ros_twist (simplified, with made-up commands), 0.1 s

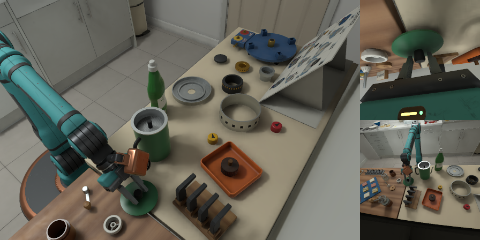R 601 -213 37, 64 -18 -75, 27 96 0, 37. Base. Camera 863 -502 765, -24 62 -74, 95 31 -5

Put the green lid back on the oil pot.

twist: {linear: {x: 0.000, y: 0.000, z: 0.000}, angular: {x: 0.00, y: 0.00, z: 0.00}}
gripper: {position: 0.021}
cmd_vel: {linear: {x: 0.000, y: 0.000}, angular: {z: 0.00}}
